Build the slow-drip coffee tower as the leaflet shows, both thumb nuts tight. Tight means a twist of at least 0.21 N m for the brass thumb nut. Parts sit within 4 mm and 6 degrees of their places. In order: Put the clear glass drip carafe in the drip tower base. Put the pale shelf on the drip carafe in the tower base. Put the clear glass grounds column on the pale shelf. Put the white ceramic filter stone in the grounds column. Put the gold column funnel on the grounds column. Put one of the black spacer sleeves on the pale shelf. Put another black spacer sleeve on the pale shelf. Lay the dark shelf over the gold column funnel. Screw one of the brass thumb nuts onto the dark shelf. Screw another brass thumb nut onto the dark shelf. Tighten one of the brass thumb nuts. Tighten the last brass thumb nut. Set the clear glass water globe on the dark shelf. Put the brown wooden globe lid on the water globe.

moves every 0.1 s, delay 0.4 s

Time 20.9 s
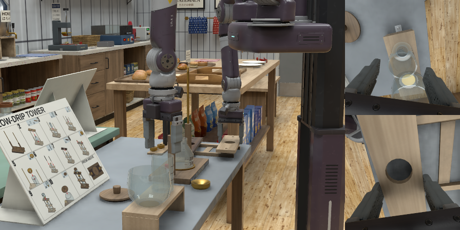C510 R556622769500600500403501524071e554495776 L490585594499600500577500436080e502459600

R500491501
R499482502
R498471502e496472505 Le501500500
R496461502
R494453503499501500500
R494449502
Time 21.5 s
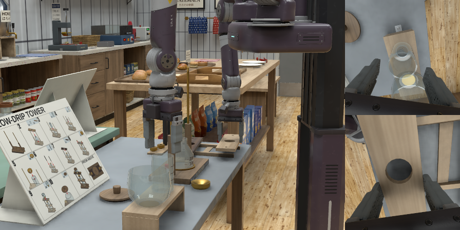C510 R555619769500600500403501524071e554491777 L490584595499600500577500436080e502459600

R493446501
R491446501500501500500
R490447499
R490447497
R489447496
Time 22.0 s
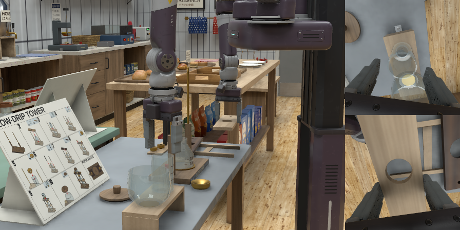C510 R552596771501600499403501525071e550466776 L490585595499600500577500436080e503459601

R487447494499501500500
R485448491
R484450488
R482452484
R480455481499501500500
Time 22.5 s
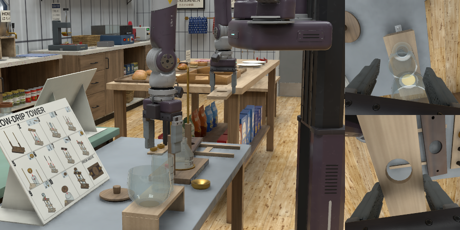C510 R546567770501600500403501526071e548437765 L490585594499600500577500436080e503459601

R480461478
R481467476
R480471472
R478474465
R476479459499501501500
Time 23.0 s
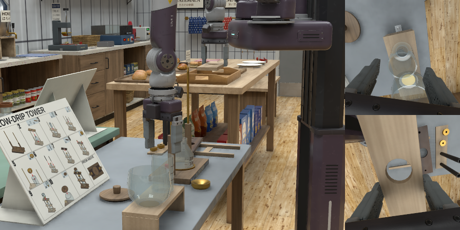C510 R537542762500600500404500527071e543414753 L490585595499600500577500436080e503459601

R474485454498501501500
R474491451
R476496450
R477500449
R479503449497501500500
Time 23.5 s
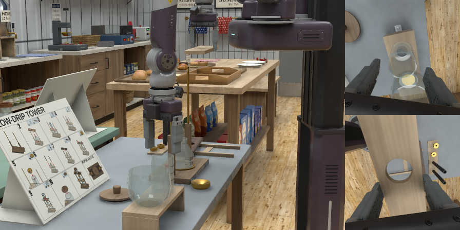C510 R526529744501600502404500528071e547405733 L490585594499600500577500436080e503459601

R481507452
R483511458498501501500
R487515467
R491519476
R494520485
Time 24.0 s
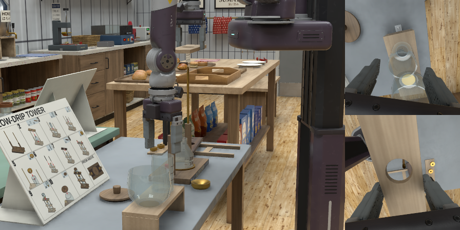C510 R513528718501600501404501529071e538407721 L490585594499600500577500436080e503459601

R497517492
R499511497
hold
hold
hold
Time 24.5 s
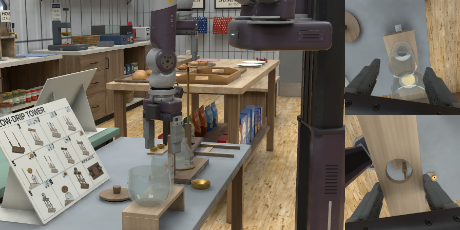C510 R507538705501600501404501530071e528415713 L490585594499600500577500436080e503459601

hold
R502501501
R503504502
R503506502500501500500
R502506501
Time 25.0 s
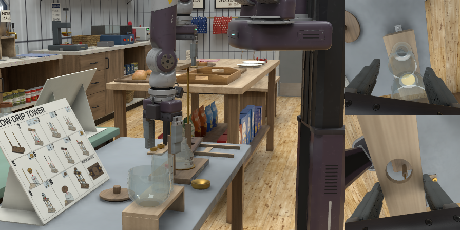C510 R507540704501600500404500529071e527416712 L490585594499600500577500436080e503459601

R501507501500500500500
R501507501
R501507501
R501507501
R501507501
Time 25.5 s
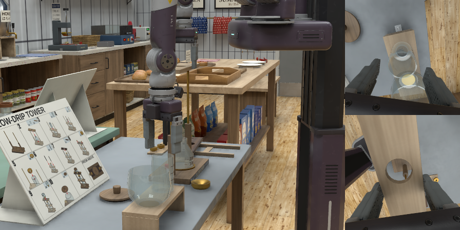C510 R507543705501600500405501530071e524418711 L490585594499600500577500436080e503459601

R502507501
R502507501
R502507501
R501505501
hold
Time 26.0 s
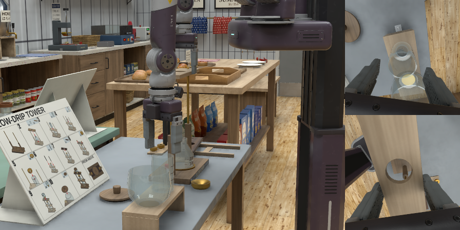C510 R507547705500600499405500530072e521422710 L490585594499600500577500436080e503459601

hold
hold
L501499501
hold
hold
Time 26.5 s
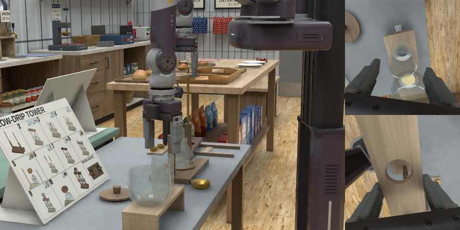C510 R508550705501600500405501530072e520424710 L490585594499600500577500436080e503459601

R501498501
hold
R502499501
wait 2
R501508501
R501519501501500500500
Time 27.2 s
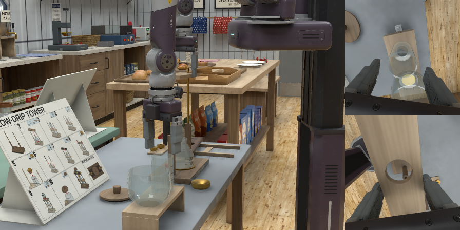C510 R508549705501600500405501530071e520423710 L490585594499600500577500436080e503459601

R500529501
R501535501502500500500
R502539501503500500500
R501540501
R501540501504500501500
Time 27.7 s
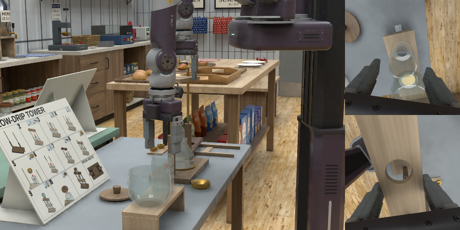C510 R508555705501600501405501530071e515430708 L490585594499600500577500436080e503459601

R500539501
R501536501502500500500
R501531501
R501522501e561529524
R501514501
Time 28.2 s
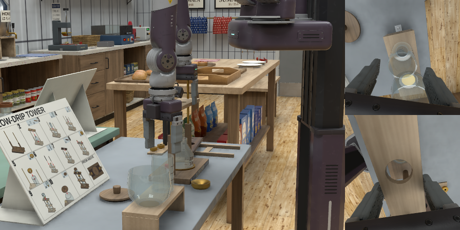C510 R508577705503600505405501530072e505452701 L490585594499600500577500436080e503459601

R501514501500500500500e563520527
R501511501e564517527
Re563512526
Re550511520
Re542509515
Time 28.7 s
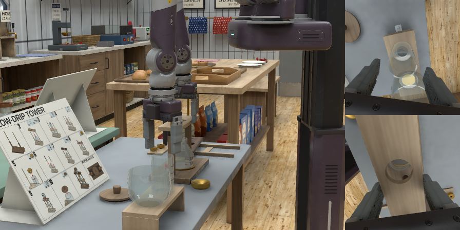C510 R508590705503600506405501530071e502463700 L490585594499600500577500436080e503459601

Re542509516
Re541509515
Re541509515
Re541509515
hold
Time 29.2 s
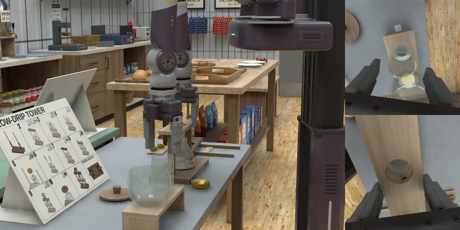C510 R508591705502600506405500530071e508464703 L490585594499600500577500436080e503459601

hold
R501501500500500500513
hold
hold
hold
R501498501 L501500501
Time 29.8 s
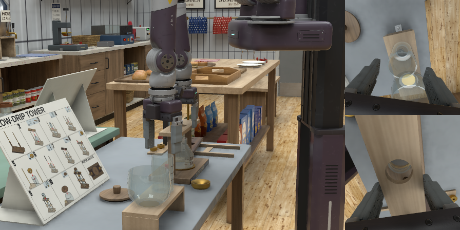C510 R508592705503600506405501530071e507465702 L490585594499600500577500436080e503459601

R501492502 L501503501
R501484502 L501507501
R499481502500502500500 L501510501
R497483503500504500500 L501510501
R493484505499506500500 L500510501
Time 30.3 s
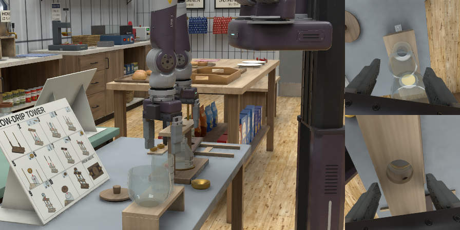C510 R508591705503600507405501530084e507464702 L490585594499600500577500436080e503460600

R489484508499508501500 L500510502
R483483514499510500500 L500510502
R478482521500513500500 L501508501500500501471
R476484529500515500500 L501504501
R478487536499516501500
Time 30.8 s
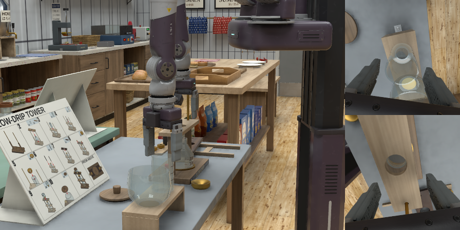C510 R505582706502600505407500536084e506454705 L490591594500600500577500436080e501466600

R486491541499515501500
R496493544500515501500
R508495547500515500500
R518496548500516501500
R529497547500517501500
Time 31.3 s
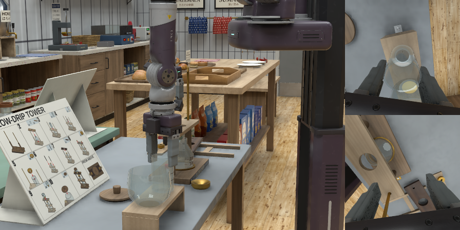C510 R493574720503600503419501559084e497447722 L490594594499600500577501436059e501468600

R538497544500516501500 L501500501
R542497540500516500500
R543496537501515500500
R540495532501513500500 L500495501500500500500
R534496526501511500500 L500489501
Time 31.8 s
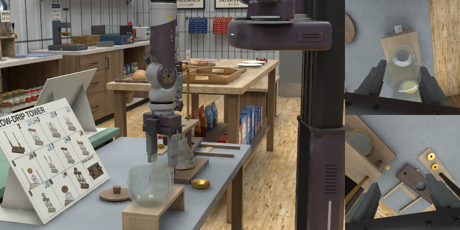C510 R501572744502600500440501580084e510445744 L490594595499600500577501436059e502468600

R526497519501509500500 L500482500
R517498513501506500500 L501477499
R509499507 L501479500
R504499502 L501484500
R502500500500500499500 L501492500
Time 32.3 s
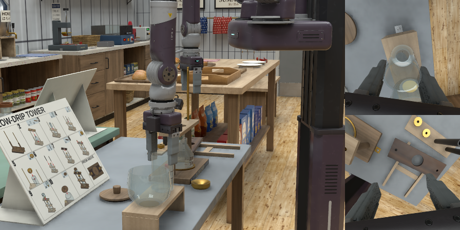C510 R519569761500600499461501592084e528443757 L490591595499600500577501436059e502464601

hold
L501499500
hold
hold
R501499500
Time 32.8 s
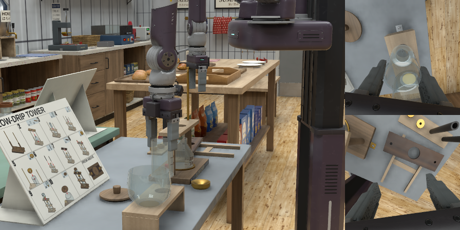C510 R523569763501600499464501593084e529442759 L490583595499600500577501436059e503458601

L500497503500501500500
L499493507500502500500
L499488512500504500500
L499485516500505500500
L498483523500506500500
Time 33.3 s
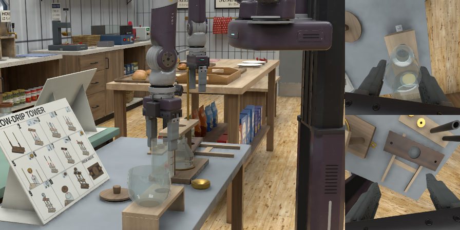C510 R523569763501600499464501593084e529442759 L490583595499600500577501436059e503458601

L496480532500508500500
L494478541500510500500
L492478547500512500500
L490479551500512500500
L489480552501512500500
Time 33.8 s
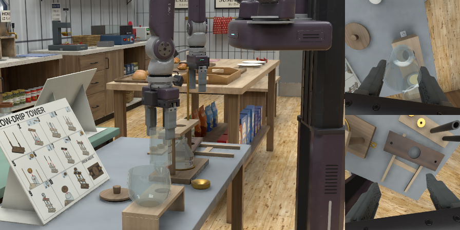C510 R523569763501600499464501593084e529442759 L488575606499600499570500428059e502450611

L489480552501512500500
L489480552501512500500
L490480553501512500500
L492480553501512500500
L493480553501512500500
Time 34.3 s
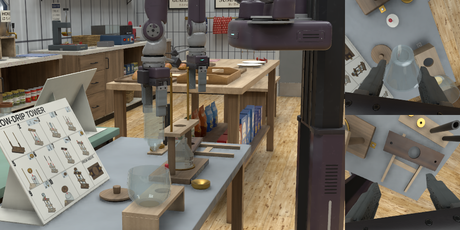C510 R522569763501600499464501593084e528442759 L483564633499600499552500415059e503440633

L496481553501512500500
L500481553501511500500
L505481553501511500500
L511483551501511500500
L517486549501511500500
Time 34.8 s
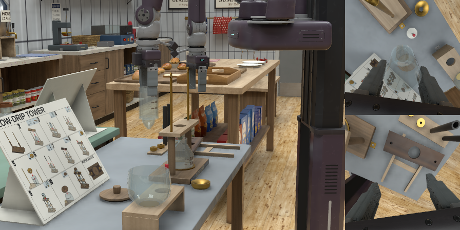C510 R522569764501600499464501593084e528442759 L479554661499600499532500405059e508434652

L524491543501510500500
L530498535501509499500
L534506527501508499500
L536513519501508500500
L532518512501508500500
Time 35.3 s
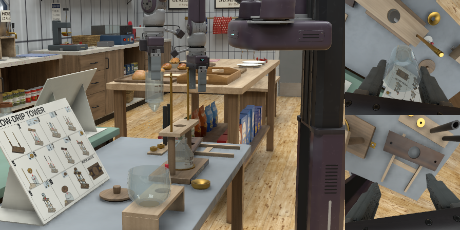C510 R523569764501600499464501593084e528442759 L486547688499600500513500401059e517431667

L524521507501507499500
L516522504500505499500
L509519501
L504512500501501500500
L501504500
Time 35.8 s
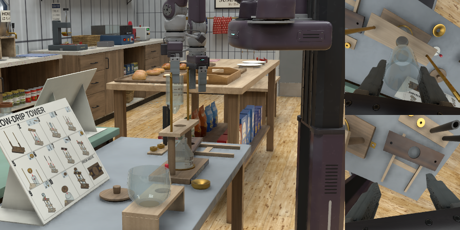C510 R523569764501600499464501593084e528442759 L502555698499600500499500400059e523434676

L501500499
hold
hold
hold
L501502499
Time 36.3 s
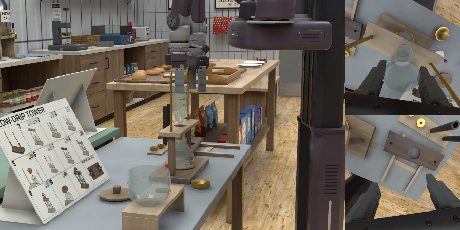C510 R522569764501600499464501593084e528442759 L504561699500600501496501400059e522439679

L501505498
L501507498
L501508499
L501507499
L501506499
L501507499
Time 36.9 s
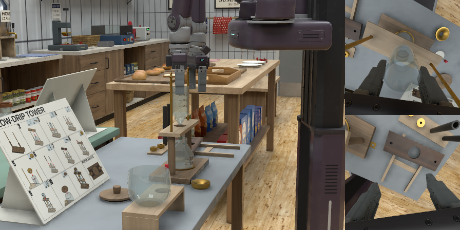C510 R522569764501600499464501593084e528442759 L504562699500600501496501400059e522441680

L501507499
L501506499
L501506499
L501507499
L501506499
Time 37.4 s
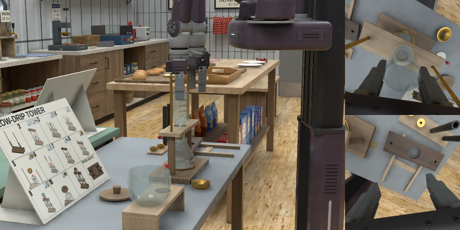C510 R523569764501600499464501593084e528442759 L504567699500600501496501400059e520445681

hold
L501500499
hold
hold
L501500499500500500517
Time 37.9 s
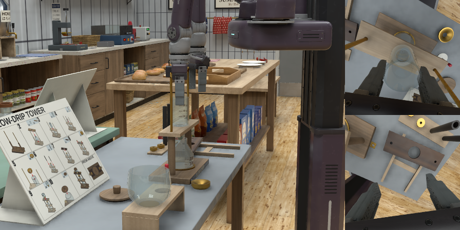C510 R522569764501600499464501593084e528442759 L504571699500600501496501400059e519448682

hold
hold
hold
L501494499
L501486499
L500481499
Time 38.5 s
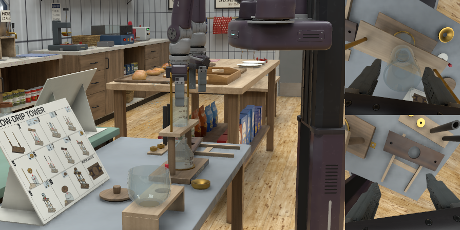C510 R523569764501600499464501593084e528442759 L504571699500600501496501400076e519448682

L498478500
L496479499
L492481499
L485484496499499500500
L476486494
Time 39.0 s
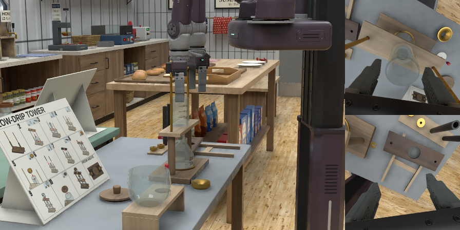C510 R523569764501600499464501593084e528442759 L503565699499600501496501400076e521442680

L470491488500498500500
L467496481
L468501473500498501500
L474506465500498501500
L482510458500498501500
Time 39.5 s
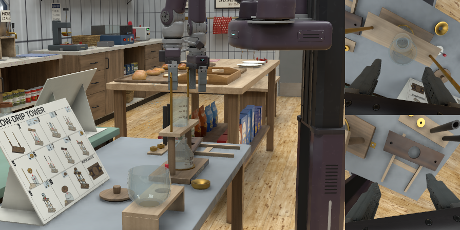C510 R523569764501600499464501593084e528442759 L495556697499600500497500400076e518437674

L491514453499498500500
L499518451499498500460
L505521453500498501500
L510527456500498501500
L512532461499498501500
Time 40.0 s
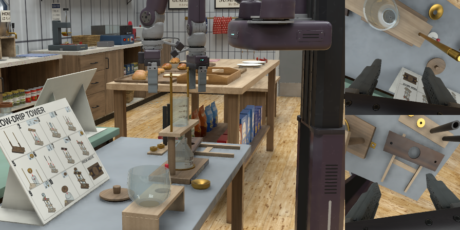C510 R522569764501600499464501593084e529442759 L481559680500600501501501400076e508440662

L514538467499498501500
L515543473500498500500
L515546480500498500500e484541491
L514545487500498501500
L513541493500498501500
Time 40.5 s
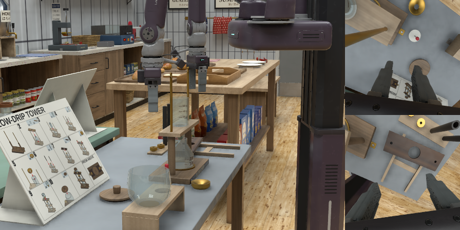C510 R523569763501600499464501593084e529442759 L483573657499600500505500400036e501451651

L513537497
L511530500500499501500
L506521501
L503512500
hold
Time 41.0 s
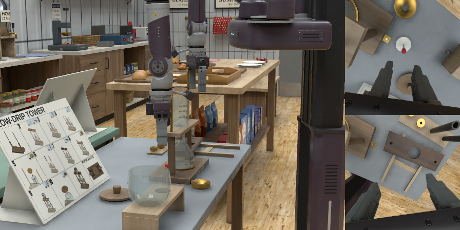C510 R522569763501600499464501593084e529442759 L490597649500600500509500400036e495472648

hold
hold
hold
L501505499
L501511500
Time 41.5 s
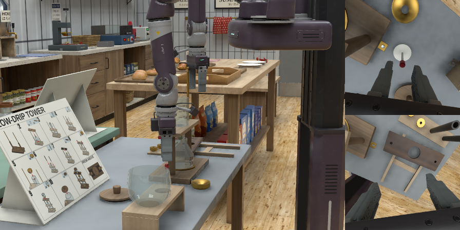C510 R522569763501600499464501593084e529442759 L492605650499600500509500400036e495478649

L501513500
L501512499
L502511499
L501510500
L501506500
hold
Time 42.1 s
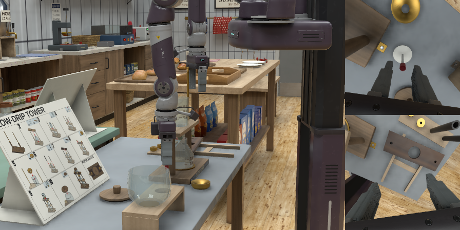C510 R522569763501600499464501593084e529442759 L492610650499600500509500400036e496484649

hold
L501499499500500500470
hold
hold
hold
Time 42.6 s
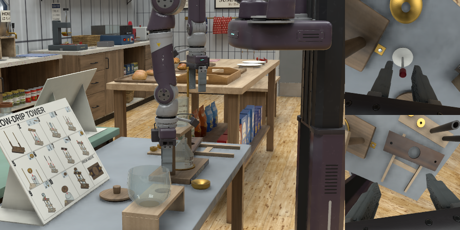C510 R522569763501600499464501593084e529442759 L492613650499600500509500400036e496487649

hold
L501496499
L501492499
L500490500
L501490500
hold
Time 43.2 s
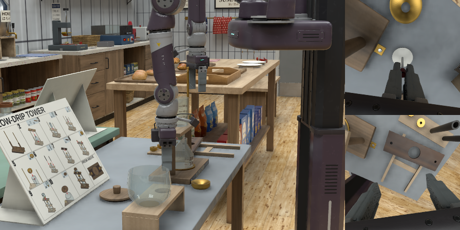C510 R522569763501600499464501593084e529442759 L492613650499600500509500400010e496486649

hold
L500499499
hold
hold
hold
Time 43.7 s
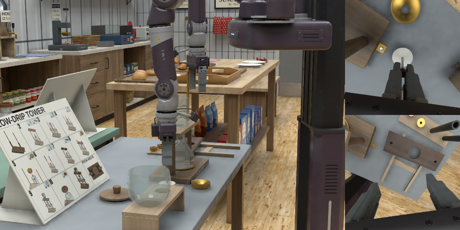C510 R522569763501600499464501593084e529442759 L492610650499600500509500400010e496483649

L497491500500501500500
L494481500500502500500
L490469501500503500500
L486460504500505500500
L484452509500506500500e508456503
L485448513500506499500e515454505
L487448517500506499500
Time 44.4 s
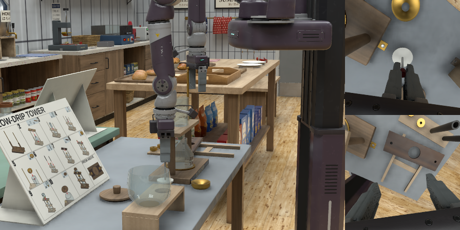C510 R522569763501600499464501593084e529442759 L490604650499600500507500400010e495475649

L488449520500506500500
L491451523500506500500
L493452526500506499500
L497454530500507499500
L501455534500507499500
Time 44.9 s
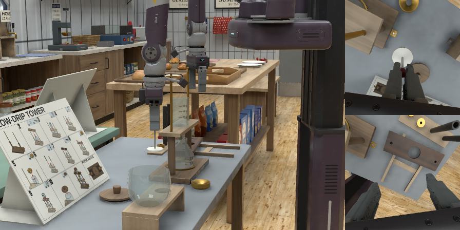C510 R523569763501600499464501593084e528442759 L482578657499600500496500400010e502451652

L508458538500506499500
L515462540501506499500
L524468540501506500500
L531475538501506500500
L535485532500505499500
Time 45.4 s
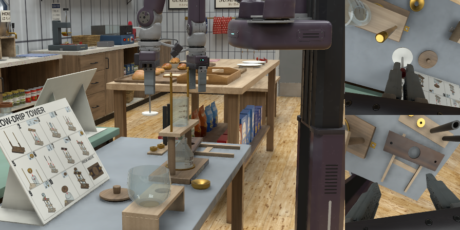C510 R522569763501600499464501593084e528442759 L480553673499600500485500401010e513433659

L535493526500504499500
L530504520501504499500
L525512515501504499500
L516516509
L508515504
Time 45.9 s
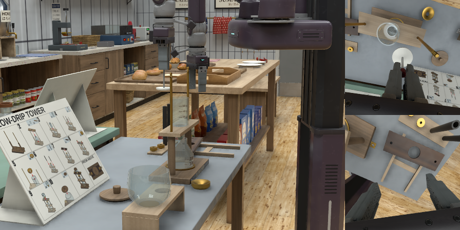C510 R523569764501600499464501593084e528442759 L494540692499600500475500403010e526425668

L504509501
hold
hold
hold
hold
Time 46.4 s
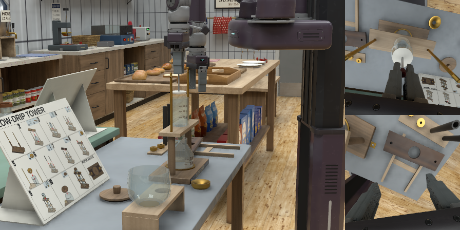C510 R523569764501600499464501593084e528442759 L503547698500600500471500404010e527429673

L502503499500501500500
L502506499
L501508499
L501508499
L501511499
L501514499
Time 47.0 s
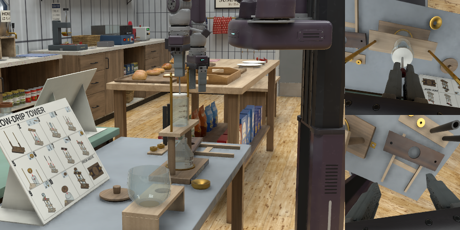C510 R523569764501600499464501593084e528442759 L504548699500600501470500405010e527430674

L501518498
L501520499
L501521499
L501521499
L501521499
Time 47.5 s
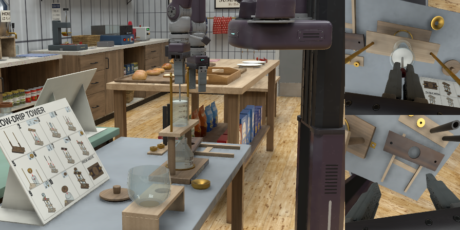C510 R523569764501600499464501593084e528442759 L504556699500600501470500405010e524435677

L501520499
L501515499
L501510499
L501507499
L501506499
